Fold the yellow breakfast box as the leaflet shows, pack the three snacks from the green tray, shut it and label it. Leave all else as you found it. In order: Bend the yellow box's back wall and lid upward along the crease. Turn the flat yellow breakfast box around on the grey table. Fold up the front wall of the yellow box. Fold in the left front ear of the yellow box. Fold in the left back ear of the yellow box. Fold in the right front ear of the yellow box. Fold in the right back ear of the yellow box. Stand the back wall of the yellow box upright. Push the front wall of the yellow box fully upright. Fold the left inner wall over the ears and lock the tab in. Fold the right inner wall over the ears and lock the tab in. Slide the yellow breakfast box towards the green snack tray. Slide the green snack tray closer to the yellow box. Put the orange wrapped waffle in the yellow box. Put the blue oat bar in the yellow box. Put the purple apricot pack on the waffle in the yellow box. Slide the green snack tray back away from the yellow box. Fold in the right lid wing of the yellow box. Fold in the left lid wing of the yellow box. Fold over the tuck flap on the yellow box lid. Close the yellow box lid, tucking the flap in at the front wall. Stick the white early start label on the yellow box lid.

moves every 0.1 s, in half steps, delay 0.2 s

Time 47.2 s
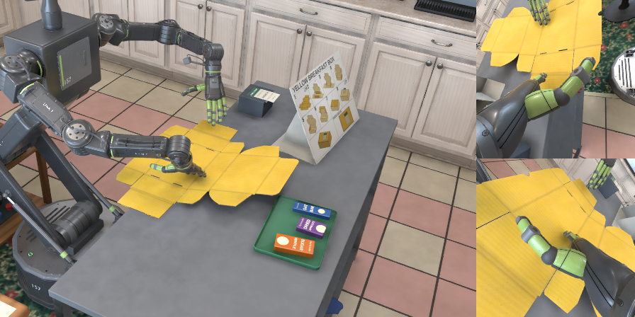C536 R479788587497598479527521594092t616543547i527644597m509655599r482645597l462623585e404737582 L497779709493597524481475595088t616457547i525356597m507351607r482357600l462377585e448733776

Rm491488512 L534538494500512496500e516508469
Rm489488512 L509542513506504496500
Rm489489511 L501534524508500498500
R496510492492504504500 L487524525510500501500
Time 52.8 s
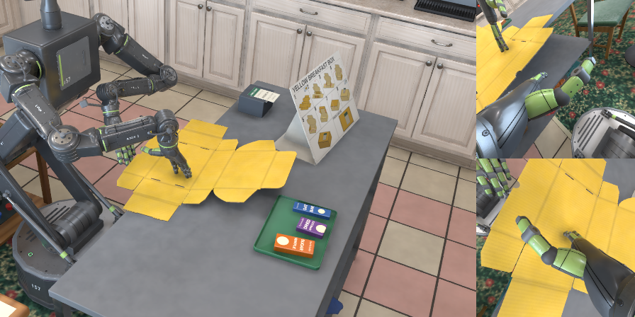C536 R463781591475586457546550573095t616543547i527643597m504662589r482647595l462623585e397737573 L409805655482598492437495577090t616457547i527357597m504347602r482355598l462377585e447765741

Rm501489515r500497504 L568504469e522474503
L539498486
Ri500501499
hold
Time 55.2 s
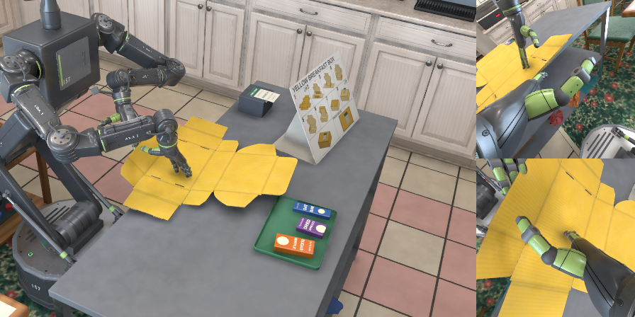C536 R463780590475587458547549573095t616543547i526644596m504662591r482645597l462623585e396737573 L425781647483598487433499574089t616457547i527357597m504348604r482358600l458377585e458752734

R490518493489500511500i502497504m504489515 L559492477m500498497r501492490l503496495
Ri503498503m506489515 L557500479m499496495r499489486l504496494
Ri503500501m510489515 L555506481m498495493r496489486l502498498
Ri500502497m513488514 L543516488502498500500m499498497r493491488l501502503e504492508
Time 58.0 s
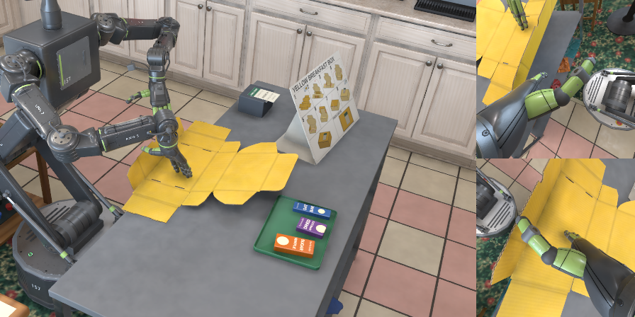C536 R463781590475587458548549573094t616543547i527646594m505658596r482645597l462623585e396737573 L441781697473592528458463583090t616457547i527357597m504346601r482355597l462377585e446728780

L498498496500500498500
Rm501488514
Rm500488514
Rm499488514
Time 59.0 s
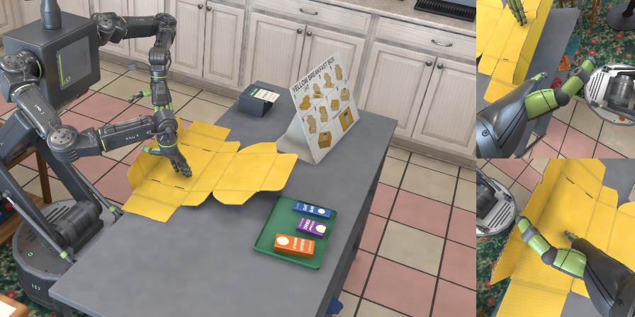C536 R463780591475587458547549573094t616543547i527646594m503657597r482645597l462623585e396737573 L442781700474592529459463583090t616457547i527357597m504346601r482355597l462377585e444727782

Rm503497504
Rm503501498 L512502497498498496500
Rm503504494 L538508498493496484500
Rm503505493 L562508497489498477500
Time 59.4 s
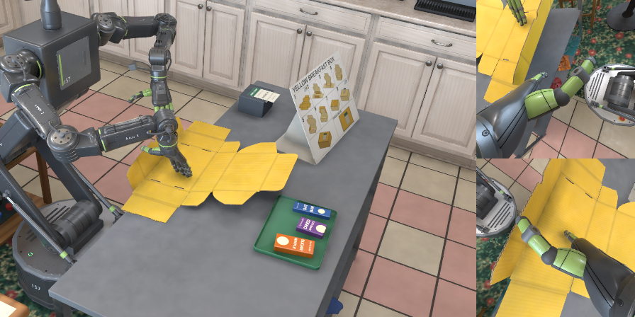C536 R463780590475587458548549573093t616543547i527646594m504657597r482645597l462623585e396737573 L442781699475592528459463583090t616457547i527357597m504346601r482355597l462377585e444727782

Rm502504493 L579498492491508482500
Rm501501498 L585488484495520490500
Rm500492512r500499501 L581482476498528496500r500500499
Ri500501497m500490515r500498503 L574482470502534498500r499497495
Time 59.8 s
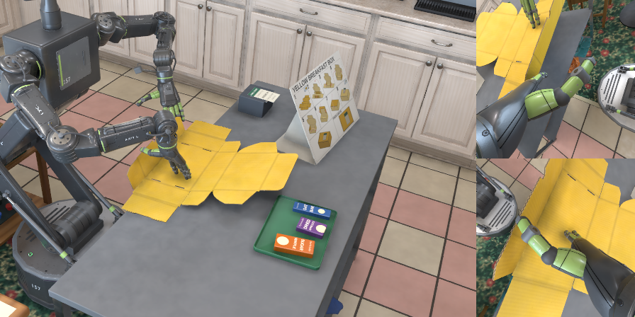C536 R462781589474586457547550572096t616543547i527646594m505664587r482646597l462623585e396737573 L454783699486596524456473585090t616457547i527357597m504346601r483355598l462377585e443726784

Ri500503495m500489515r500497504 L564484465504536500500m500499499r499498497e543508448
Ri500502497m501489515r501497504 L554486459504538500500m499497497r500499500
Ri500501498m501489515r501499500 L544486456504538500500r500501502
Ri500500499m502489514r501503495 L537488450506538498500i499498498m499496496
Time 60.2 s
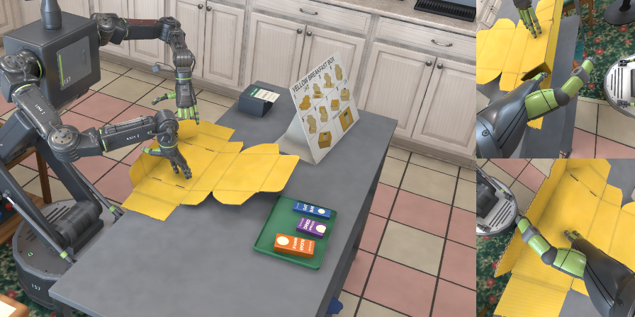C536 R463781590474586457547551572096t616543547i527646594m504662589r482644598l462623585e397737573 L471780694493596527477472593089t616457547i527357597m505349604r482354595l462377585e450728776

Ri500500499m503489514r501504494 L529492443506538498500m500499499
Rm503488515r501504494 L517496439508540498500m500501501
Rm504489514r500500501 L505500438508540498500i501496496
L489504445506534498500i503497496m500501501
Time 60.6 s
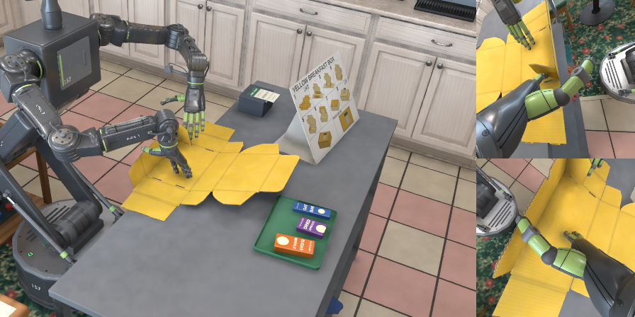C536 R463781591474587457547550573095t616543547i527644596m504661591r483646596l462623585e396737573 L480777684501595532504468595091t616457547i526358598m504344599r482355597l462377585e459730761

Rr499498504 L464512458504524498500i504498497
Rm503490513 L457512474502514498500i504499498
Rm502490513 L473506489502508498500i504496494
Rm501490513r500500499 Li502496494
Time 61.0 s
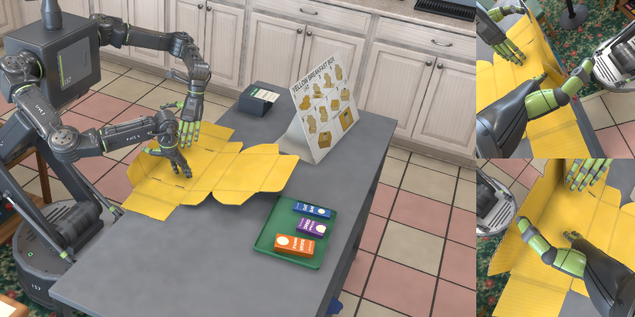C536 R463781590474587457547550573094t616543547i527644597m505661591r483646596l462623585e396737573 L479779672510593535526463589091t616457547i527356596m504346601r482355597l462377585e464732748

Rm500491512r500501498 L498500500500500500500i501496494
Rm499491512r500502497 L510496507498494500500i499496494
Rm498491512r500505494 L533486524498486500500i497496494
Rm497491512 L540484540496478502500i496496493
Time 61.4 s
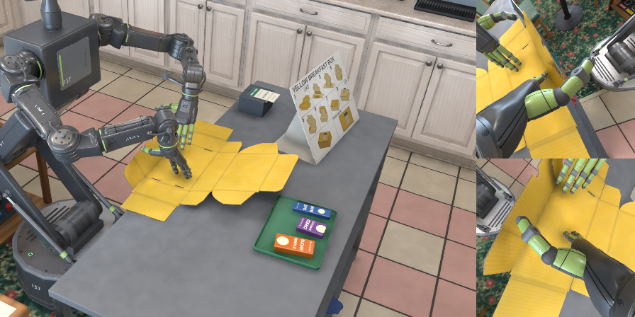C536 R463781590474587457547550573094t616543547i527644597m505661591r482644599l462623585e396737573 L476780671512593536529463588092t616457547i529355595m504346601r482355597l462377585e464733747

Rm497491512r499505494 L523488553494468502500i498496493
Rm497491512r500501498 L497496558494464502500i501499498e474488573
Rr500499502 L479500557494462500500i503501501
Rm498491512r500496504 L481504557490466499500
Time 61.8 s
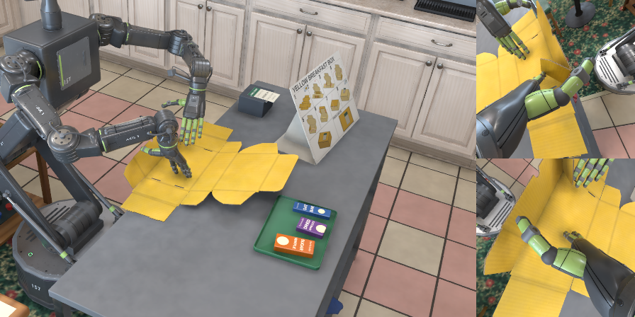C536 R463781590474587457547550573094t616543547i527644597m504661591r482648593l462623585e396737573 L482777679505594534514466593093t616457547i524352591m504346601r482355597l462377585e462731755

Rm499491512r500497504 L501506560482474499500i501500499
Rm500491512 L529508560474484499500
Rm501490513 L559510555468492498500
Rm502489513 L584510538472498499500
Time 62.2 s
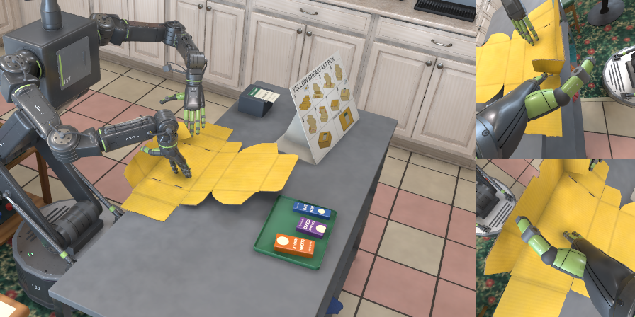C536 R462781590474587457547550573094t616543547i527644597m503661591r482645597l462623585e396737573 L479778691498597526491474596091t616457547i527356596m504346601r482355597l462377585e453729772

Rm503489514 L602512511482504497500
L607512488490508497500
Rm503490512 L609510478494508498500
Rm502490513 L607514476494508498500e551516415
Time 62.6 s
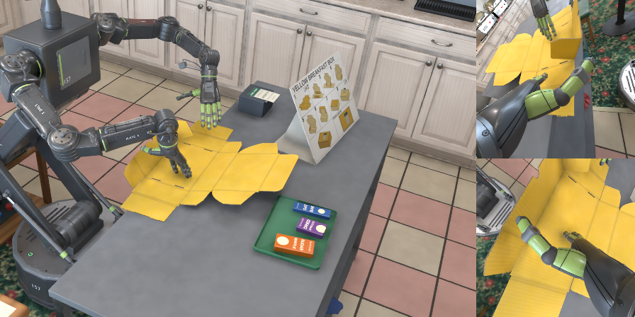C536 R463781591475587457547550573094t616543547i527644597m504660593r482645597l462623585e396737573 L498782699499600506490494599091t616457547i526356597m504346601r482355597l462377585e451731774

L601518477494508498500e549512404
Rm499490513 L587530476496506498500
Rm498488514 L565546473
Rm497488514 L541546478
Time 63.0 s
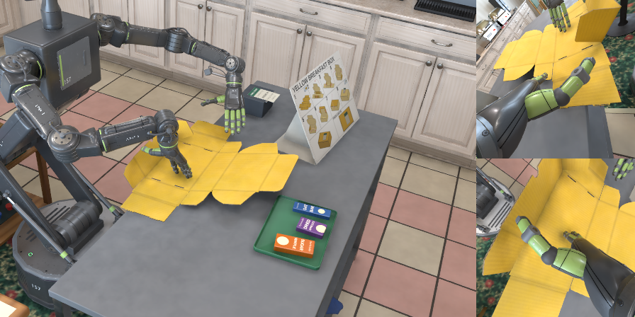C536 R463781590475587457547550573094t616543547i527644597m506660593r482645597l462623585e396737573 L519785695499600501495499600091t616457547i526356597m504346601r482355597l462377585e459734759

Rm496488514 L517524487
L502506496
Rm496489513 Lm501501501
Rm497490513 Lm501502502
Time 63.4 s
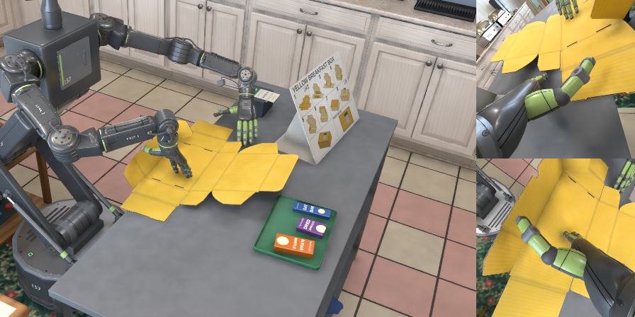C536 R463781591475587457547550573094t616543547i527644597m504659593r482645597l462623585e396737573 L529793691500600500496500600091t616457547i526356597m504346601r482355597l462377585e463736744

Rm499490512 Lm501503503
Rm500490513 L498500496m501504504
Rm501488514 L493506476494502500500m501504505
Rm502488514 L488512455486504499500m501504505
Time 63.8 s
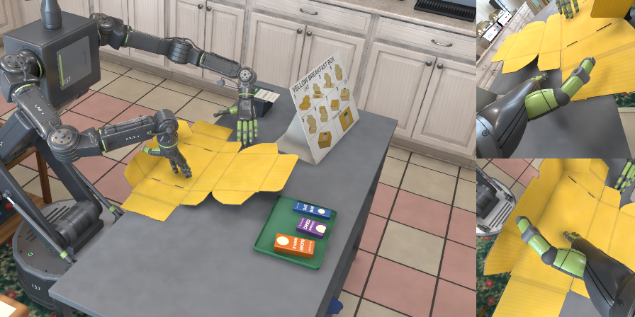C536 R463781591475587457547550573094t616543547i527644597m503660593r482645597l462623585e396737573 L529793691500600500496500600091t616457547i526356597m505346601r482355597l462377585e463737744

Rm502488514 L476506453486502499500i501497496m500503503
Rm503488514 L464492464490496499500i501496494m500502502
Rm502489513 L449468483500490502500i502496494m499500499
Rm501490512 L438446497510486503500i503496494m500497497
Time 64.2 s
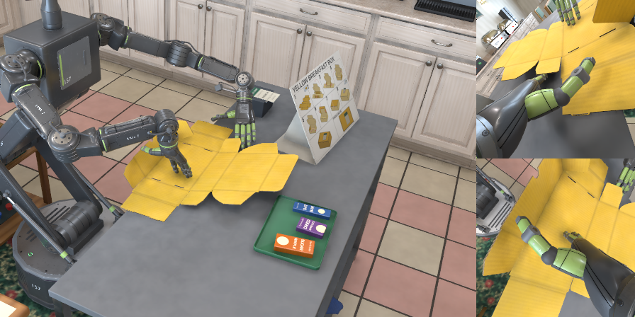C536 R463781591475587457547550573094t616543547i527644597m505659593r482645597l462623585e396737573 L526794683501600491497509600089t616457547i526356596m505349605r482355597l462377585e462740744

Rm500491512 L434436491514482501500i503496494e491462562
Rm499491511 L433438475514482503500i503496494
Rm498491511 L434448453516480505500
Rm498490513 L439460437518478505500i502496494
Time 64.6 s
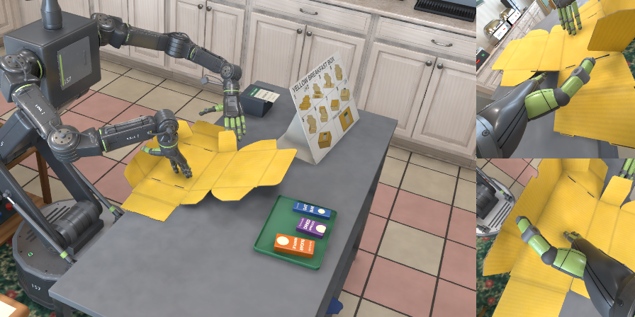C536 R463781591474587457547550573094t616543547i527644597m505660593r482645597l462623585e396737573 L512783680500600499483501599092t616457547i527354594m504347602r482355597l462377585e459734759

Rm498491512 L450480427518476505500i501496494
L462498426518474505500i499496494
Rm499488515 L479520433514480505500i498498497
Rm500488515 L491532443508488504500i498503504m501499498
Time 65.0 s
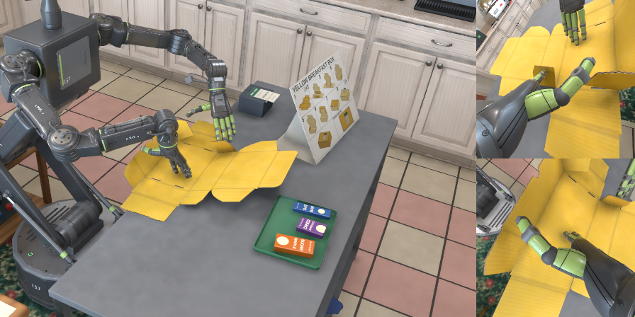C536 R462781590475587457547550573094t616543547i527644597m504661592r482645597l462623585e396737573 L502778667496599512466487593094t616457547i529350587m504347603r482355597l462377585e463731750

L498526466504494502500i499505507
L499510486i500506508m502498497
Rm500488514 Li500504506
L500496504m501500501
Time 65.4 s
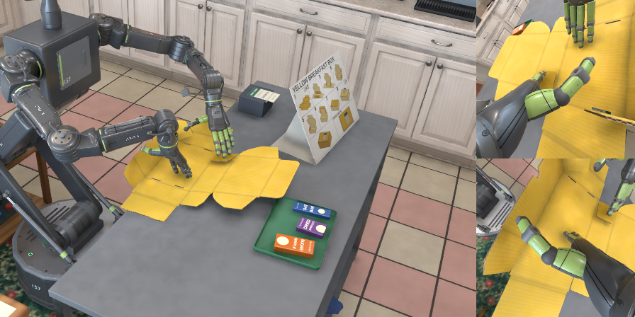C536 R463781590475587457547550573094t616543547i527644597m504660593r482645597l462623585e396737573 L501783659493599516460483590092t616457547i527354593m505346601r482355597l462377585e465733742

Rm500488514 L511482529494508498500m499503505
L523466559488518495500i500500499m498505507
L540476582484524495500m497506506
L552492585480528495500i500498497m498501501
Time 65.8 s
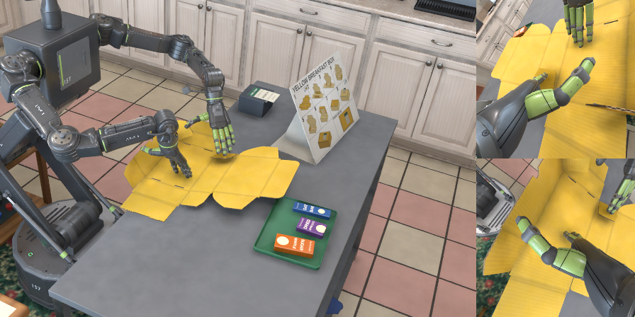C536 R463781590475587457547549573094t616543547i527644596m505660593r482645597l462623585e396737573 L503779665496599512466487593090t616457547i527356597m505348604r482355597l462377585e463732749

L543470562486524497500i500496495m500498496e490488536
L520432531494518498500m501496496e503470512
Rm500489513 L488416501508518498500i500498497m501497497e513464491
Rm500490513 L461428484522522499500e517460475
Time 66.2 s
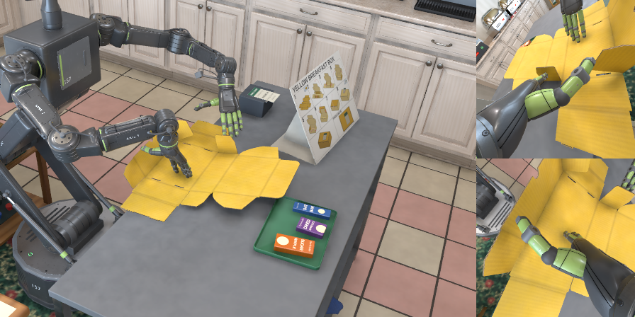C536 R463781591475587457547550573094t616543547i527644596m504659594r482645597l462623585e396737573 L511772678500600502483498598091t616457547i527354595m504348603r482355597l462377585e461730757

Rm500490512 L447442475530526500500i500502502m501500499
Rm499490512 L445452473532524500500i500502502m500499498
Rm499488514 L442458467534524500500m500498497
Rm499489514 L440466461532522500500m500495494
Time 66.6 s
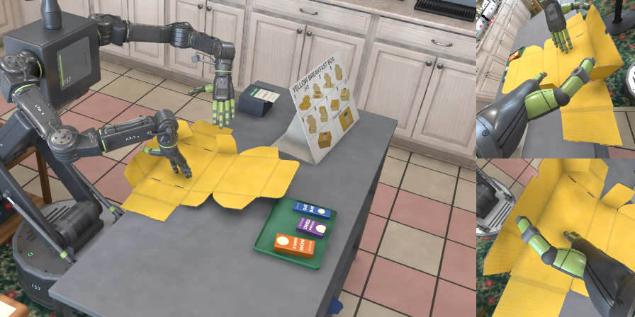C536 R463781590475587457547550573094t616543547i527644596m505660593r482645597l462623585e396737573 L502759674502598521500479598090t616457547i527356596m504348604r482355597l462377585e465722750

Rm499489513 L440496451528508501500
L443530441524494501500m500497496
Rm499489514 L451558437518482501500m500501500
Rm500490513 L461572442512476501500m500502502
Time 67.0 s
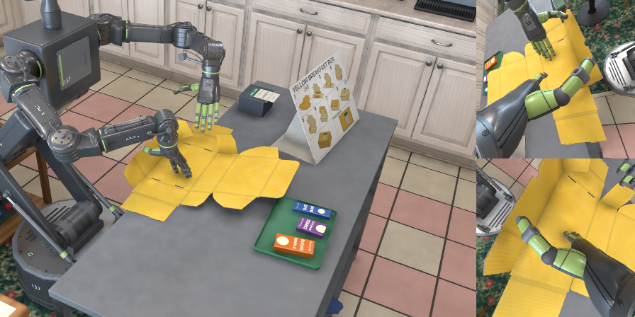C536 R463781591475587457547550573094t616543547i527644596m504660593r482645597l462623585e396737573 L490758665503591541506459591092t616457547i527357597m504344599r482355597l462377585e468719736

Rm500490512 L472576453506476500500m500502502
Rm500488514 L478572461504480500500
L487558481502488500500e497520482
Rm500489513 L494542502504496500500
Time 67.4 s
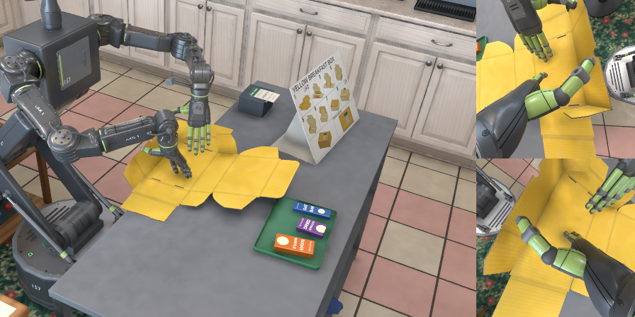C536 R463781590475587457547550573094t616543547i527644596m504660592r482645597l462623585e396737573 L483774654495588547492453588091t616457547i527357597m504346601r482355597l462377585e468726726

Rm500490513 L497526518506500498500
Rm500491512 L497516524508500498500
Rm500492511 L496516530510500501500m500504504
Rm500491512 L498518530512500503500m500509511
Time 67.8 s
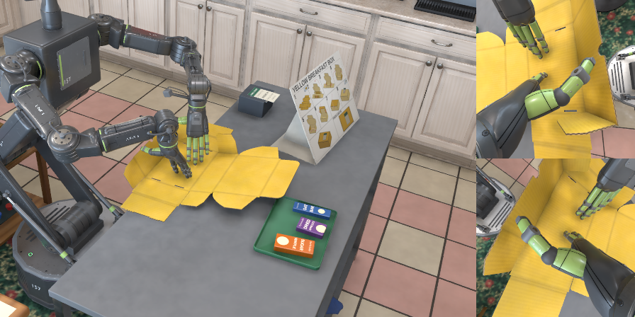C536 R463781590475587457547550573094t616543547i527644596m504660592r482645597l462623585e396737573 L483780656495587549489451586093t616457547i527357597m504342596r482355597l462377585e468727727

Rm500489514 L499516524512500503500m500509512
L497514518512500503500m500510513r500501501
Lm500511515r501502502
L499512514
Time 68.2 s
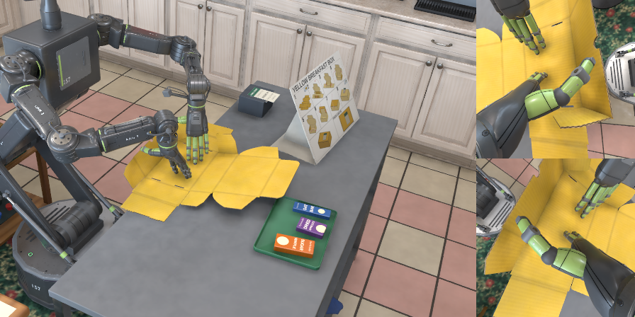C536 R462781590474587457547550573095t616543547i527644596m504661591r482645597l462623585e396737573 L482780658496587550490450586095t616457547i527356596m504337588r482354596l462377585e468727729

R494510496 Li500500501m500511515r502503503
R494478496m501488514 Lr501503503
R492438496 Lm499511515r501504504
R480412493496508502500m501489512 Li501499499r500503504
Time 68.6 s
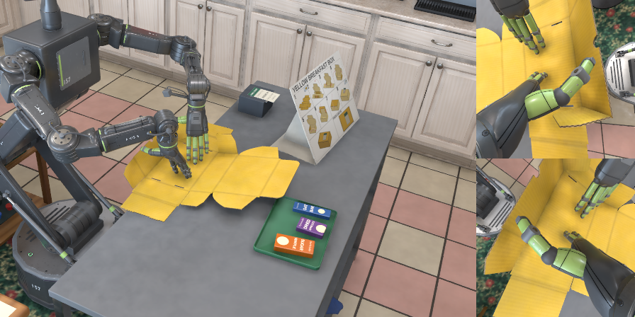C536 R462779590473586456546551572093t616543547i527645596m504657597r482645597l462623585e397737573 L483781659496587549490450586096t616457547i527356597m505337587r483355597l462377585e468727729

R466406490504516496500m500499503 Li501496494m498511515r499503504
R447416485510522493500m499503498 Lm497511515r498502503
R435428485515526489500m499505495e435478445 Li500496494m497511515r498502502
R419444488515530487500e413478437 Li500497496m497511515r498501501
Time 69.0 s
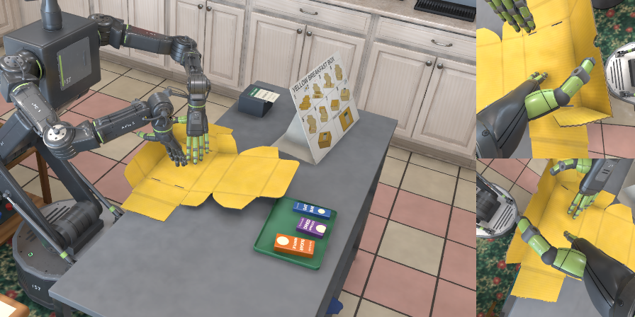C536 R457763588471587460552549569089t616543547i527645596m505649607r482645597l462623585e395732569 L483780659496587549490451586096t616457547i527355595m504337588r483356598l462377585e468727729

R404458493515532489500m500502497e399486441 Li500498498m498511515r499501500
R396480503513528491500 Li500500501m499511515r500500499
R393496510508526492500 Li500502503m500511515r501499498
R393508514504524494500 Lm501511515r502498498
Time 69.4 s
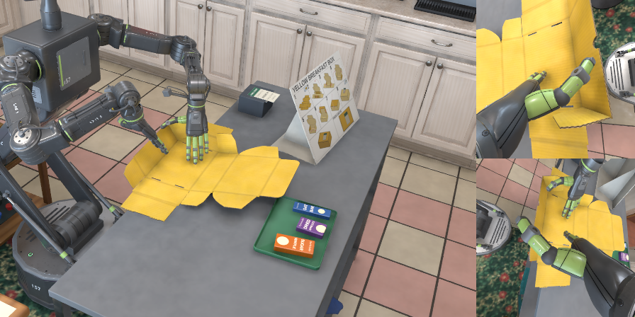C536 R436753587474594477573535559091t616543547i527645596m504653602r482645597l462623585e372728554 L482780659496587549490450586096t616457547i527353593m503338589r481356598l462377585e468727730

R393510514504524496500 Lm502511515
R393510516506522496500 Lm502511515r502500501
R393512516506522496500 Lr501501502
R401524517506520498500 Lr500502503
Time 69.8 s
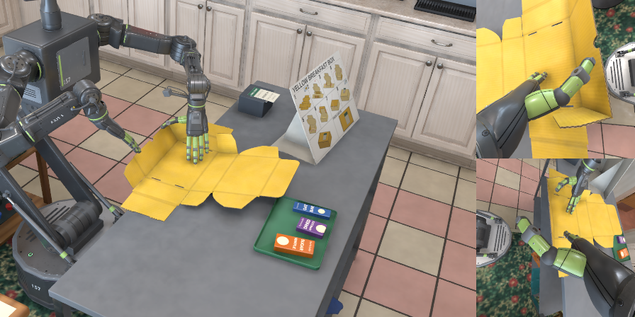C536 R413755589475595484583530547091t616543547i527645596m504653602r482645597l462623585e347727549 L483780659495587549489450586096t616457547i527355595m505337589r483354596l462377585e468727730

R415538518508518502500 Lm500511515r498503503
R457560518506514502500i500501498 Lr497503503
R499580516502510500500 Lm499511515r497503502
R525592517500506498500
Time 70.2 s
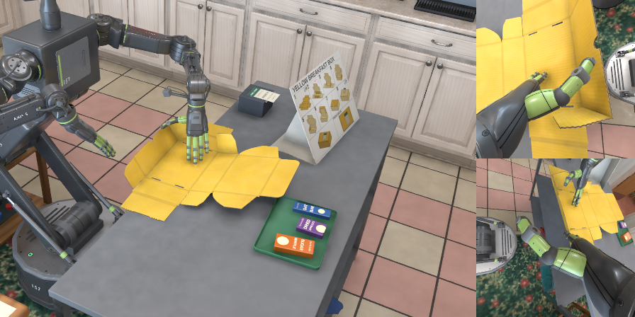C536 R396763593473596492589528536091t616543547i527645596m504653602r482645597l462623585e324720550 L482780659496587549489450586096t616457547i527355595m504338589r482356598l462377585e468727729

R531594520498506496500 Lr499501500
R533592520496506494500i500503496 Lr501499499
R533586516 Lm500511515r502498498
R522556509 Lr504500501
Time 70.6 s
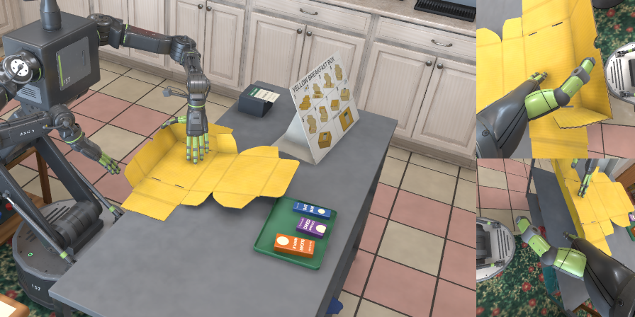C536 R401784596475596492591526532090t616543547i527644597m504653602r482645597l462623585e329730551 L482780659496587549489451586096t616457547i527355595m504338589r481357598l462377585e468727730

R508520504500502500500 Lr504501502
Lr503502503
Lr501501502
Lm499511515r499500500
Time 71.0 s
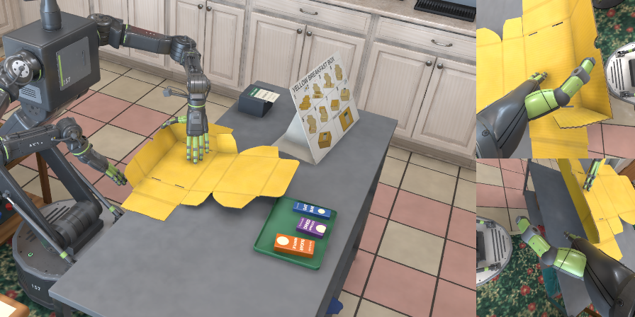C536 R404791597475597492592526530091t616543547i527645596m504653602r482645597l462623585e332736552 L483780659496587549489451586096t616457547i527355595m505338590r484356599l462377585e468727730

Lr497499498
R502496502 Lr495496494
R504496502 Lm499511515r495495494
hold
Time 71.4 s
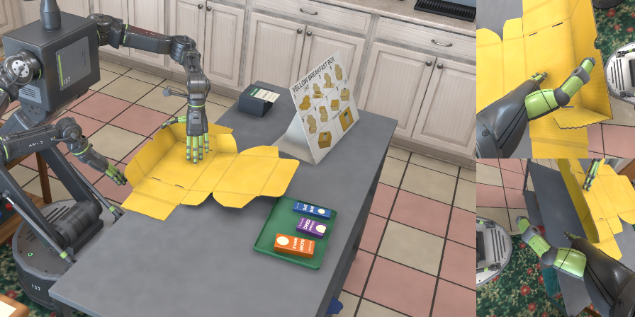C536 R404791597475597492592526530091t616543547i527645595m504653602r482645597l462623585e332735552 L482780659496587549489451586095t616457547i527355595m504339591r483357600l462377585e468727730

Lr499496494
Ri500501499 Lm500511515r502499498
Lr503502503
R508492492 Lm501511515
